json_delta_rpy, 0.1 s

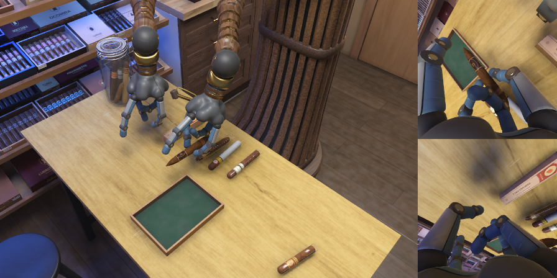R 680 -48 863, 14 7 -99, -4 100 6, 30, tips 0 -25 179, -26 0 113, 0 25 179, -109 0 179. L 663 147 864, 49 -1 -87, -4 -100 -1, 25, tips 0 18 180, 110 0 179, 0 -26 181, 26 0 113. Camera 1186 754 1703, -49 -50 -71, -71 70 0

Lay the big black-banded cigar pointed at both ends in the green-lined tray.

{"right": {"position": {"x": 12.3, "y": 9.9, "z": -1.4}, "rotation": {"roll": 0.7, "pitch": -1.7, "yaw": 0.3}}, "left": {"position": {"x": 19.8, "y": 13.0, "z": 0.6}, "rotation": {"roll": -0.2, "pitch": 0.3, "yaw": 0.2}, "grip": 0.05}}
